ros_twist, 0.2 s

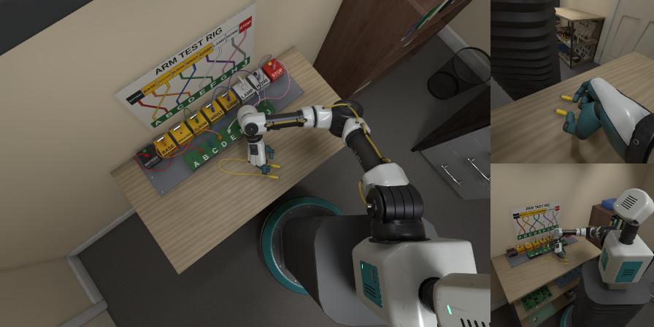R 266 -377 47, -52 14 -84, 26 97 0, 11, tips 18 28 106, 17 66 107, 7 44 74, -10 40 66, -21 39 60. Base. Camera 387 -172 1096, -2 -19 -98, -100 4 1

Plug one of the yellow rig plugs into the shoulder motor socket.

twist: {linear: {x: -0.085, y: 0.023, z: -0.118}, angular: {x: 0.00, y: -0.04, z: 0.09}}
gripper: {position: 0.012}
thumb: {thumb_x: 0.000, thumb_y: 0.000, thumb_z: 0.000}
index: {index_x: 0.000, index_y: 0.000, index_z: 0.000}
middle: {middle_x: 0.000, middle_y: 0.000, middle_z: 0.000}
ring: {ring_x: 0.000, ring_y: 0.000, ring_z: 0.000}
little: {little_x: 0.000, little_y: 0.000, little_z: 0.000}
cmd_vel: {linear: {x: 0.000, y: 0.000}, angular: {z: 0.00}}
